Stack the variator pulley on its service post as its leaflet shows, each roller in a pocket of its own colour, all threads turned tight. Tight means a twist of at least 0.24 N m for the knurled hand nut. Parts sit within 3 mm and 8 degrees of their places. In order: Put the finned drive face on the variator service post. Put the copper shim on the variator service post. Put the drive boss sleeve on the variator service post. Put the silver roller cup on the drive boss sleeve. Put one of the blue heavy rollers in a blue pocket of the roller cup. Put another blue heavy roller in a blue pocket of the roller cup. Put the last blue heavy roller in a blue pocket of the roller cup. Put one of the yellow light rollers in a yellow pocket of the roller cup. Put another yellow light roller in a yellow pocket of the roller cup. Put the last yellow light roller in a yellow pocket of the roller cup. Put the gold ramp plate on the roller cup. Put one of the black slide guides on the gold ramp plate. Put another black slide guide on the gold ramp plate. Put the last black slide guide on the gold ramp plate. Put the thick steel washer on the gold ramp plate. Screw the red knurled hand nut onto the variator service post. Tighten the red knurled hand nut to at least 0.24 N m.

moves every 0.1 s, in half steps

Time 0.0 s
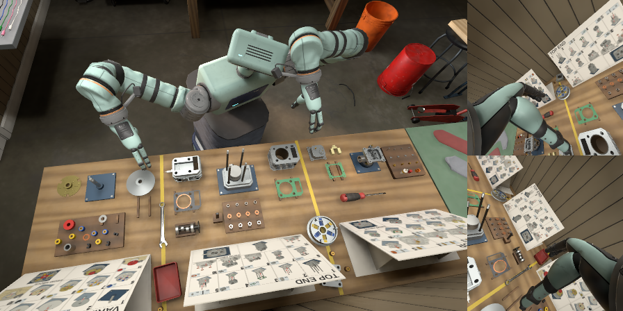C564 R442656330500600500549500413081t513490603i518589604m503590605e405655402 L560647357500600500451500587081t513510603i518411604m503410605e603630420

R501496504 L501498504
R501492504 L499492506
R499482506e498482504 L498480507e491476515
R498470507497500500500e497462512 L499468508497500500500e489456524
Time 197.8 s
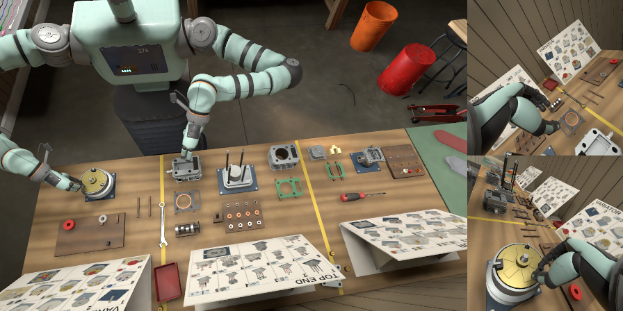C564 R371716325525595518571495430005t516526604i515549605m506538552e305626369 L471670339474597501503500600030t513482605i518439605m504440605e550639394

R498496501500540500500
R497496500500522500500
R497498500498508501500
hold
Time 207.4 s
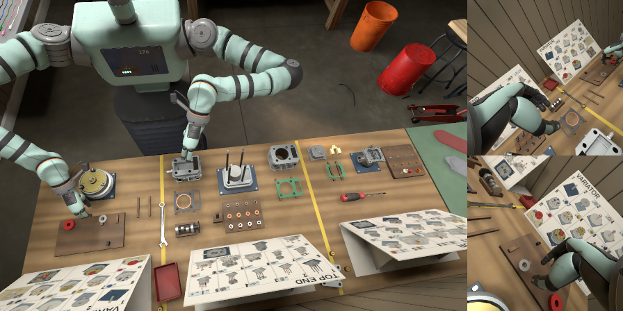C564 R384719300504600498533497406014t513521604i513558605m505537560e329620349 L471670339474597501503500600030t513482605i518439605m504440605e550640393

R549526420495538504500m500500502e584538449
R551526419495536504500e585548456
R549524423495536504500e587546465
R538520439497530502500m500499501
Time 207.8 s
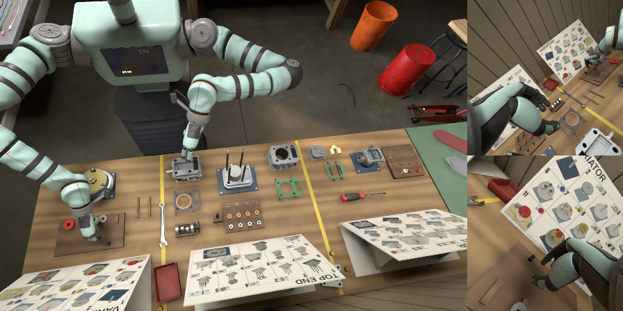C564 R395725283501600496506496400014t513521604i513558605m505537561e347629339 L471670339474597501503500600030t513482605i518439605m504440605e550640393

R526512459497520502500
R512504480
R501498494
hold
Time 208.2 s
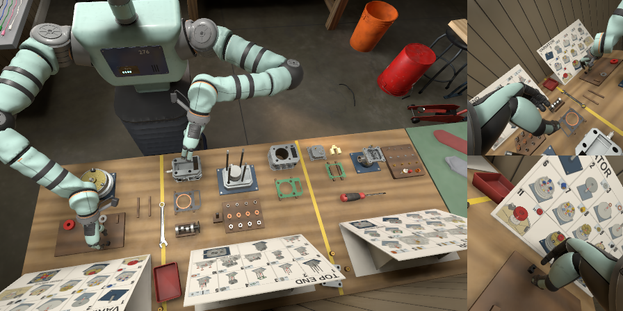C564 R397727279500600495500495400013t513521604i513558605m505536562e355632337 L471669339474597501503500600030t513482605i518439605m504440605e550640393

hold
R500498503500502500500
hold
hold
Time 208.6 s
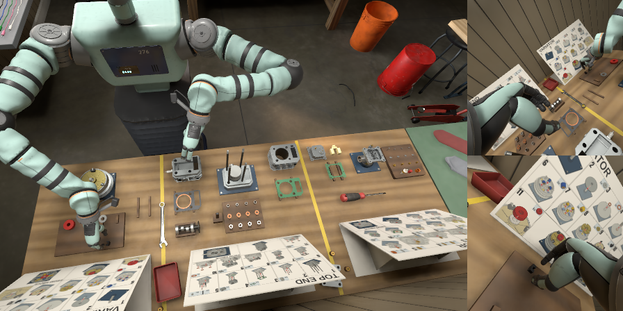C564 R397727279500600495499495400013t513521604i513558605m505536562e355632337 L471670339474597501503500600030t513482605i518439605m504440605e550640393

hold
hold
hold
R498496501
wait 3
R499504498
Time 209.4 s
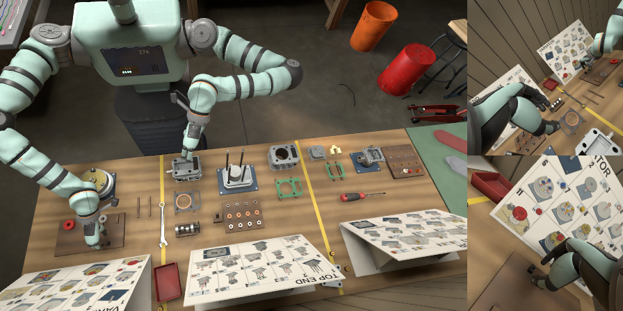C564 R397727278500600495499495400013t513521604i513558605m505536562e355632337 L471670339474597501503500600030t513482605i518439605m504440605e550640393

R502512493
R505518493
R505520493497498500500
R502516496
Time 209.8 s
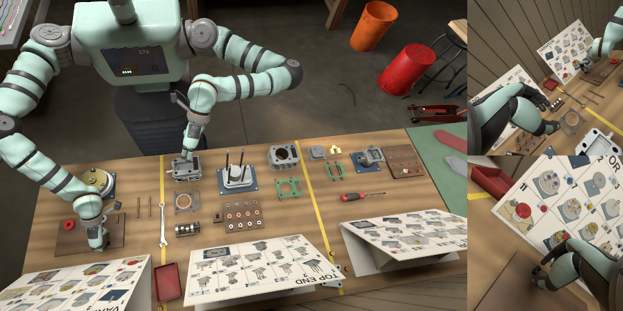C564 R398732277500600495500495400013t513521604i513558605m505536562e357636337 L471670339474597501503500600030t513482605i518439605m504440605e550640393

R500510500
hold
hold
hold
R498498501t500505500i500495500
